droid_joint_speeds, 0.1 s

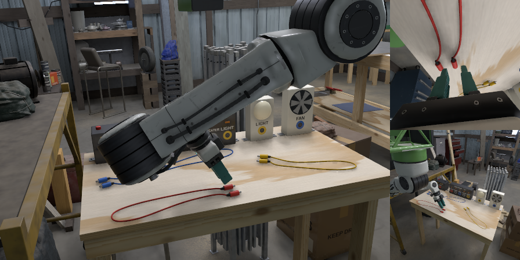R joints -89 63 108 103 -88 -70 72, 675 73 868, 3 -50 -87, 100 7 0, 28. Torso joints 481. Base. Camera -174 362 1318, 91 -23 -33, -26 -96 -5

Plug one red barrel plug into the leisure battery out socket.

[0.02, -0.11, 0.08, -0.16, 0.08, 0.08, 0.11, 0.70, 0.002, 0.000, 0.000, 0.00]
